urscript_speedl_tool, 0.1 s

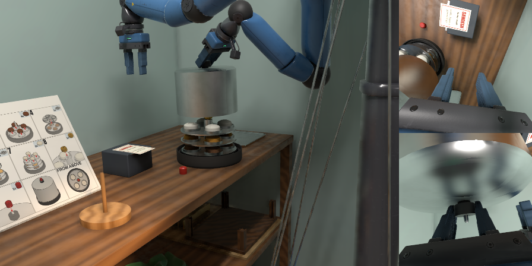R 15 65 1388, -50 67 54, -72 2 -70, 37. L -217 85 1367, 0 100 0, -86 0 51, 44. Base. Camera 398, -1 22 98, 100 4 0

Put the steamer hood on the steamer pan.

speedl(in_tool([0.078, 0.062, -0.053, -0.02, -0.13, 0.03]), a=5) # right
rq_move(255) # right
speedl(in_tool([0.000, 0.000, 0.000, 0.00, 0.00, 0.00]), a=5) # left
rq_move(135) # left
set_base([0.000, 0.000, 0.00])
